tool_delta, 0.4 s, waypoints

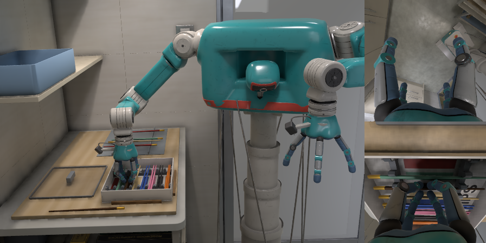R -209 563 1202, 0 100 -1, 71 1 70, 15, tips 0 -15 123, 14 0 123, 0 14 123, -14 0 123. L 305 377 837, 0 100 0, -94 0 35, 126, tips 0 73 123, 73 0 123, 0 -73 123, -73 0 123. Base. Camera 1387, -1 29 96, 100 4 0

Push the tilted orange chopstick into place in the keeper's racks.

R490510484500500500521t500488500i511500500m500512500r488500500 L500500500 B500500500
